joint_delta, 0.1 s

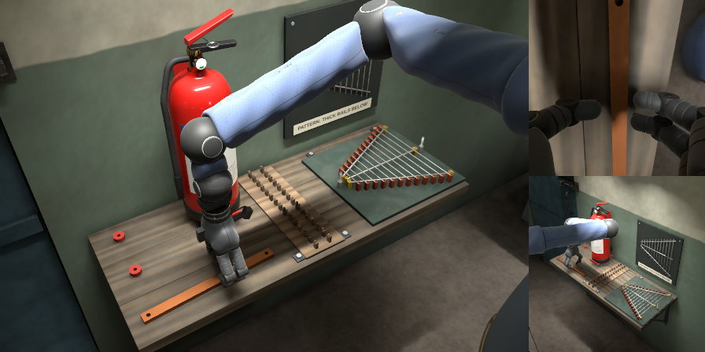R joints 78 50 -100 104 -73 -13 0, 688 -316 32, 0 -1 -100, -80 60 0, 35, tips 0 -30 158, 15 28 160, -15 28 160. Torso joints 725. Base. Camera 289 333 925, 31 -71 -63, -92 -39 -2

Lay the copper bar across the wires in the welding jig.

R496468501480500501478499t500500500i500499500m500499500 B500500500
